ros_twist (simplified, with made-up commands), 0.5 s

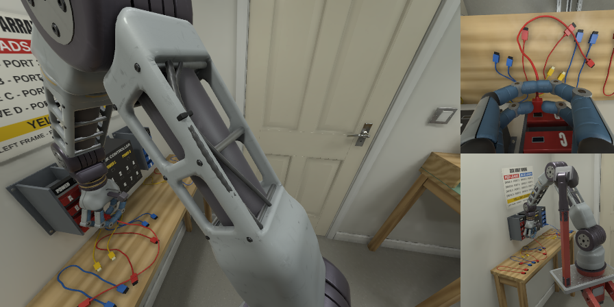R 785 200 965, 6 5 -100, -64 77 0, 0, tips 18 -5 130, 18 4 130, -18 14 131, -18 -14 130. Base. Camera 276 132 1414, 65 -56 -51, -65 -76 0

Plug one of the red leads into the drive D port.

twist: {linear: {x: 0.014, y: 0.010, z: 0.000}, angular: {x: 0.00, y: 0.00, z: 0.00}}
gripper: {position: 0.000}
thumb: {thumb_x: 0.000, thumb_y: 0.000, thumb_z: 0.000}
index: {index_x: 0.000, index_y: 0.000, index_z: 0.000}
middle: {middle_x: 0.000, middle_y: 0.000, middle_z: 0.000}
ring: {ring_x: 0.000, ring_y: 0.000, ring_z: 0.000}
cmd_vel: {linear: {x: 0.000, y: 0.000}, angular: {z: 0.000}}
